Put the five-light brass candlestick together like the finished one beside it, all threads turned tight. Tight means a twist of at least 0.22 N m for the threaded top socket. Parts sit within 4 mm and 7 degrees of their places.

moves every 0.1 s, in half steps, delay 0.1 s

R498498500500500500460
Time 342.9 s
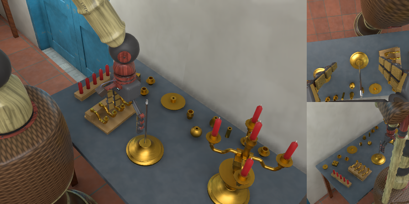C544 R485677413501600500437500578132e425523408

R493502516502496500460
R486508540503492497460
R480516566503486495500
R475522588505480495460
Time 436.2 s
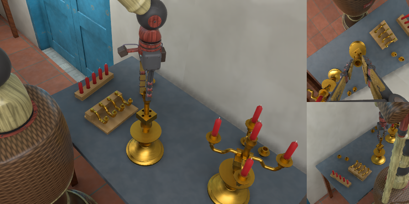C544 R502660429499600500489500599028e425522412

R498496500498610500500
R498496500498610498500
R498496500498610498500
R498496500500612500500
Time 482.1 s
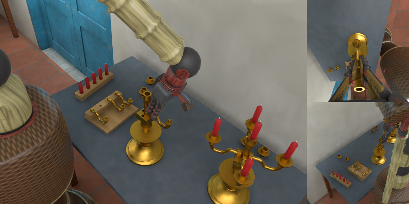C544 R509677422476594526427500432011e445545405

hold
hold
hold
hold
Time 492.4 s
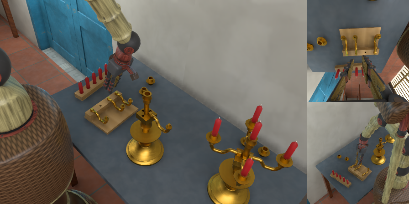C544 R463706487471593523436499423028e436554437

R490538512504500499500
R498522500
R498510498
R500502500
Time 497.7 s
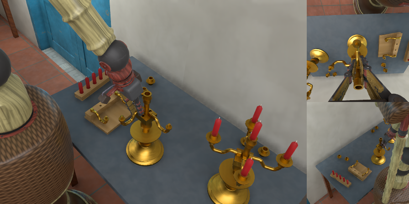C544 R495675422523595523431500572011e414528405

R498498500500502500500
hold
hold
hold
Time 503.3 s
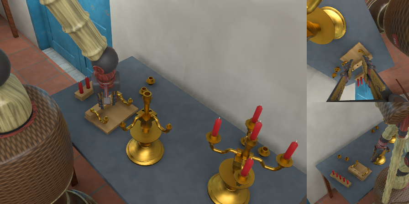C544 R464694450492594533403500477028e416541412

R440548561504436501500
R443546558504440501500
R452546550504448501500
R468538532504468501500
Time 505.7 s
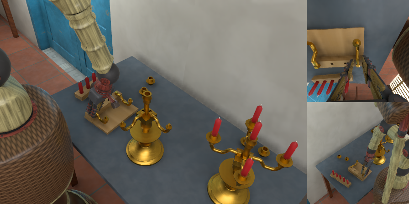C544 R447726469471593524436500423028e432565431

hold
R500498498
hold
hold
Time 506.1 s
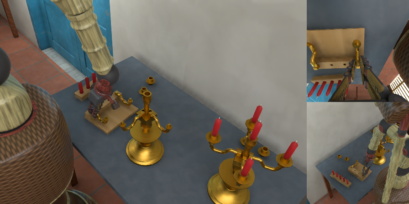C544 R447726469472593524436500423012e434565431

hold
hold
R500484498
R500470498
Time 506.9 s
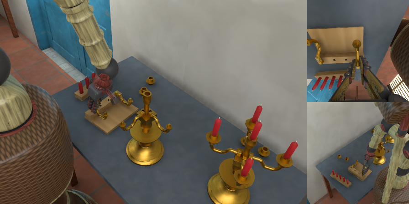C544 R447716469472593524435500424011e429557429

R516440488493534495500
R525452482490556492500
R530464479486566491500
R532468478484568493500
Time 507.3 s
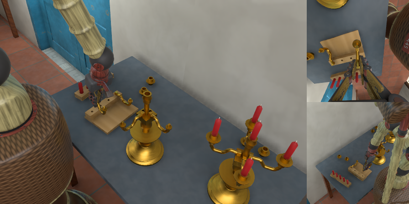C544 R452706465487596525412500453011e422546423

R532470480485568495500
R532468480485568495500
R530470479485566497500
R528470479488564501500
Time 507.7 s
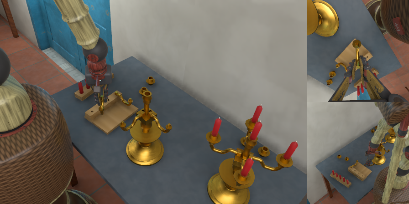C544 R458700462500598519400500496011e421539424

R528472479490562502500
R529472481492560502500
R529474481494560501500
R527474482494560501500
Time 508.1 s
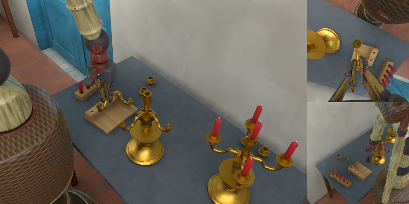C544 R464694458505599512409500541011e428529428

R527472482497560503500
R529470481498562500500
R530468479500564498500
R532470478502566498500
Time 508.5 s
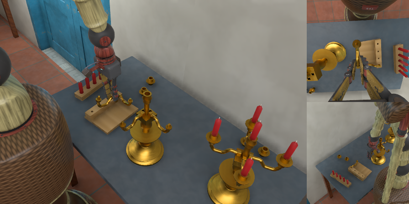C544 R471688454509599507437500577011e431523429

R532468478501568496500
R531468481501568494500
R531470481500566492500
R529472481500564492500
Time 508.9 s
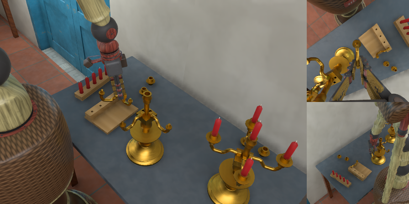C544 R478682450515599502487500599011e426520425

R529472481500564490500
R528472479497566486500
R528470479495568485500e484506502
R530470479495568485500e495508507
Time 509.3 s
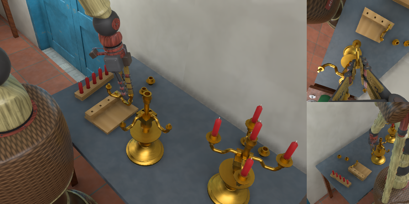C544 R485676446523597491536500593011e421520423

R539476471493568487500
R543484464492562490500
R536496467494540493500
R524506472497518497500
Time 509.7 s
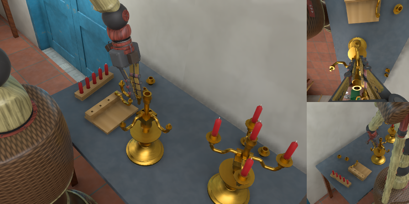C544 R493673440523595477569500572011e423522424

R514506480
R506502488
R501500494
hold
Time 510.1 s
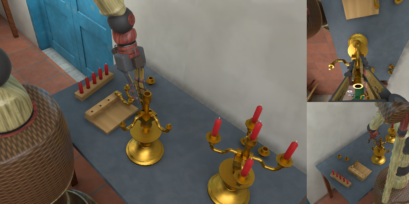C544 R496675436523594476572500569011e427524424

hold
hold
R500496498
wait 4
R498500498
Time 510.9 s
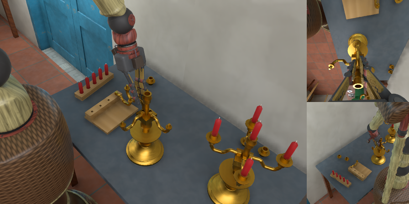C544 R496675436523594476572500569011e427524424

R498504498500502498500
R500506500
R500508500
R500508498
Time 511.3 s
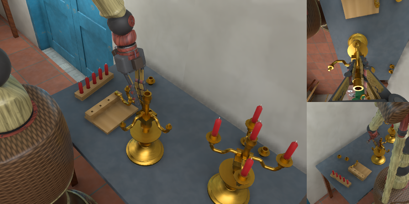C544 R496676437523594475573500568011e428525425

R497508497
R500496498
hold
hold
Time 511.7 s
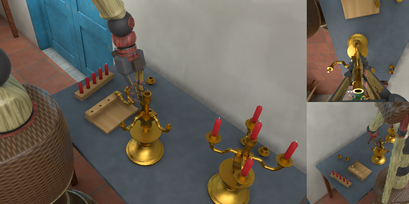C544 R496677437523594475573500568011e428526425

hold
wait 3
R498498498
hold
R497500497
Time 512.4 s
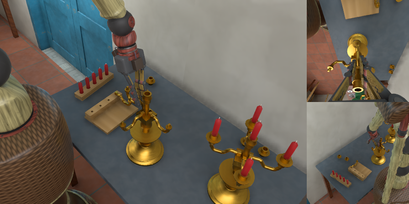C544 R496677437523594475573500568011e428525425

hold
R499500496
R501498496
hold
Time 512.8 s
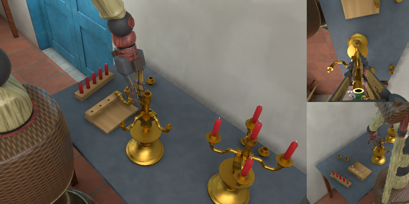C544 R496677437523594475573500568011e428525425

R503498497
R502500498
R502500500
R500498500
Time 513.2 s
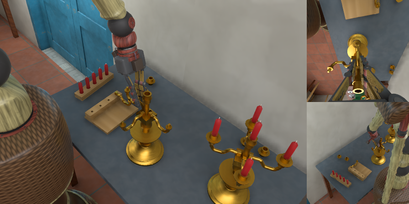C544 R496678437523594475573500568011e429526426

R498496500
R498498498502500500500
R496498499
R495498497
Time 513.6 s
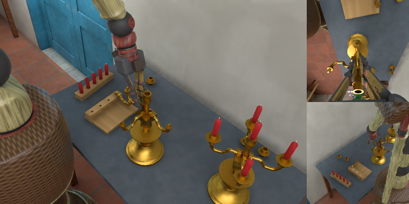C544 R496678437523594475573500568011e429526426

hold
R497498497
hold
hold
hold
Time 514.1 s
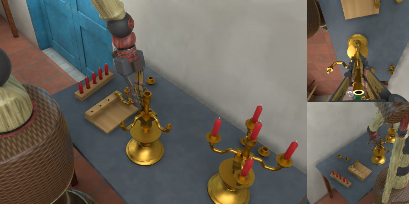C544 R496678437524594476573499568011e428526425

R497502497498500502500
R497506497
R497510497
R495510497
R495508497
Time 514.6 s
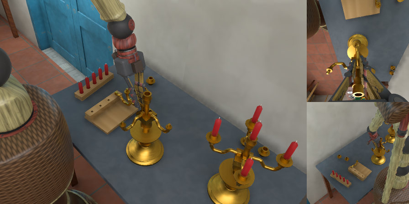C544 R496680437523594475573500569011e430526426

R495510497
R497508497
hold
R498496498500500500500
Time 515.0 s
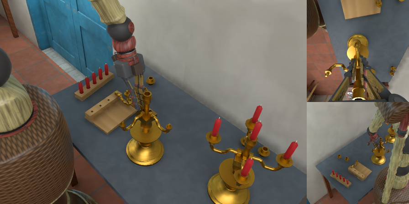C544 R495682437523594475573500569011e431528427

hold
hold
hold
hold
hold
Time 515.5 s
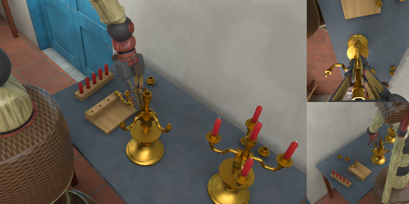C544 R495682437523594475573500569011e431528427

R497498497500500502514
hold
hold
hold
hold
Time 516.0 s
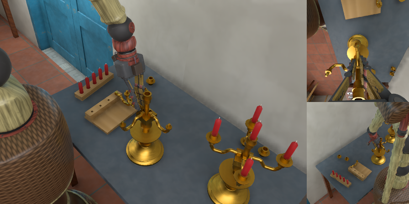C544 R495682437523594475573500569012e431528427

hold
hold
hold
hold
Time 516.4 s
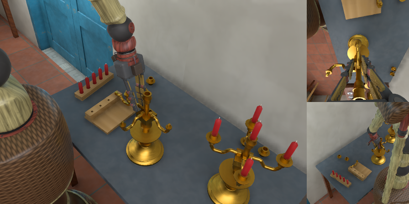C544 R495682436523594475573501569025e431528427

hold
R490476510500498500500
R481454523500492500503
R475442534503472503500
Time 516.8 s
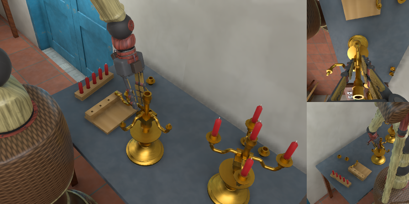C544 R494677439523594476571501571025e427525426

R477442542506450507500
R483448543506438507500
R487456542504434509500
R489464541504432509500
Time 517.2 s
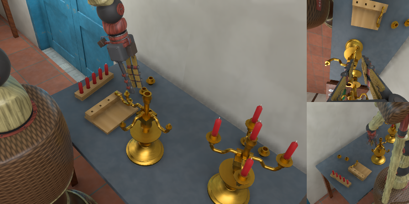C544 R489666448526596489535501594025e416518421

R488472540504434509500
R488482538502436508500
R486492538501436506500
R485506540501434506500
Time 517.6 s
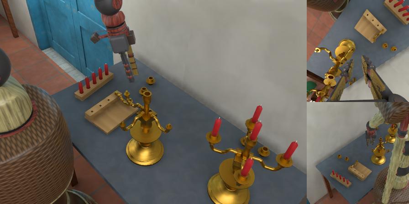C544 R487662457523597502487501599028e414515419

R482518539501434506500
R482534539501434504500
R482546539500436502500
R482554539502438502500
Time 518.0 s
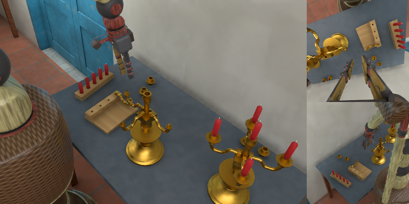C544 R483670467517598511442500581028e420518424

R482560537502442502500
R483560535504444499500
R483560533504444499500
R483556533504442499500
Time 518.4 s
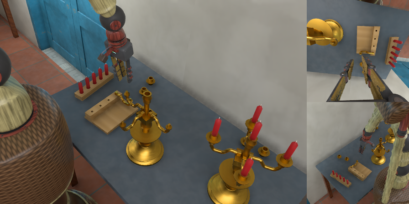C544 R480683475510598518413500549028e429525432

R481554535506438499500
R482552537508434498500
R482550537508432500500
R482544537511432502500
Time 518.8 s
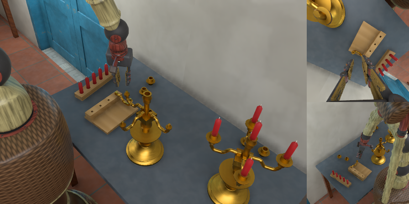C544 R476695483500597524400499503028e435536437

R484538537511430502500
R486532536511430502500
R483530535511432504500e540548530
R483532535512432506500
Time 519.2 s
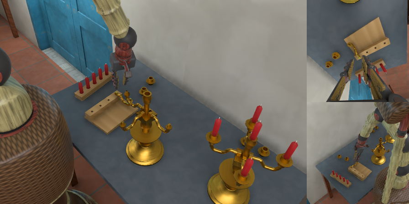C544 R473702491487595527409499458028e439545440

R487532532512434506500
R490532521507454505500
R494528510505476503500
R496520501502490502500
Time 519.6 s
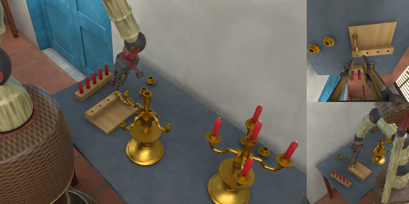C544 R471711497472593523434499424028e448556448

R498510498502496500500
hold
R500498498
R500498498500500500500
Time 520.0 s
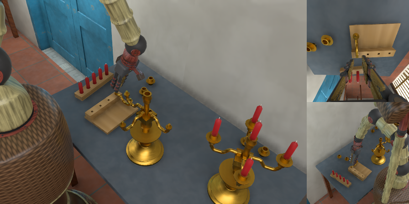C544 R470713498471593524436500423028e448558449

hold
hold
hold
R502514498
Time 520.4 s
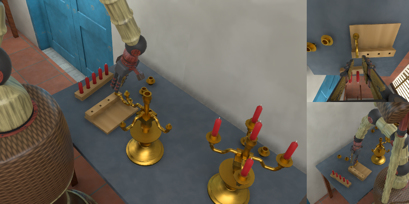C544 R470713498471593523436499423028e448558449

R504532499
R504542499
R503540497
R499536496
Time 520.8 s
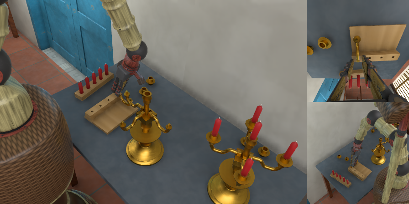C544 R471722498471593523436499423028e452565451

R497528497502500498472
R500514498
R500504498
hold
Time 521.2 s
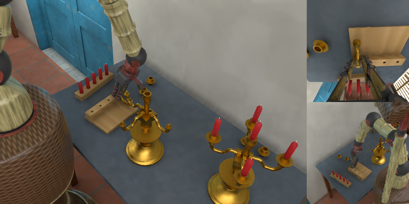C544 R471726498472593524436500423028e453568452

hold
hold
hold
hold
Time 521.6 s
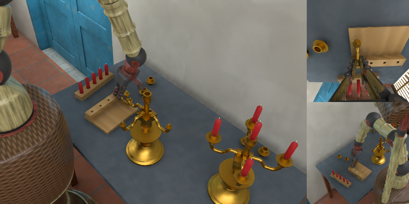C544 R471726498472593524436500423012e453568452

hold
R500484498
R500470498
R500462498
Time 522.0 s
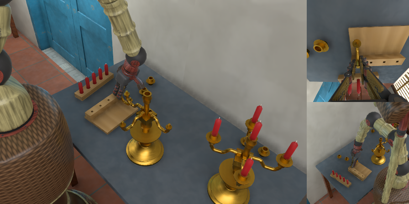C544 R471724498472593524436500423011e452566451

R500458498
R502444498500504500500
R505428495498510500500
R513414485495530497500
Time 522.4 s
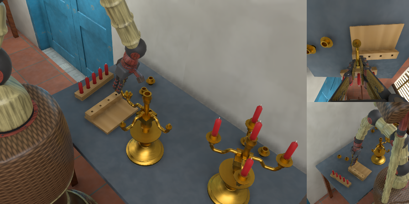C544 R471714498473593524434500425011e449560449

R521408477493554495500
R524406472490566494500
R524408470488568494500
R526410471487568497500
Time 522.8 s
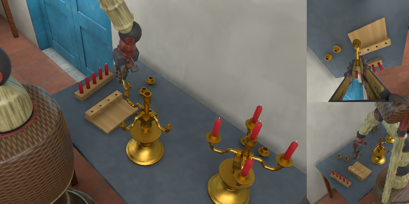C544 R476692492489596528407500463011e436540438

R527416473487566499500
R525422474487564499500
R523426474488562501500
R524430472488564503500
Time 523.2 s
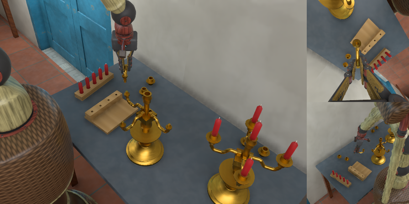C544 R481675487502598522401500510011e426527431

R524438470488568503500
R526448470490570502500
R525458468491570504500
R525472468493572504500
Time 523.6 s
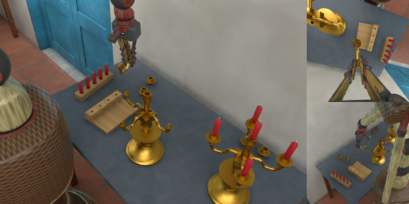C544 R486664480508599512419499558011e421522427

R525484468495572503500
R525498466495572503500
R525508466497572503500
R523524464498572502500
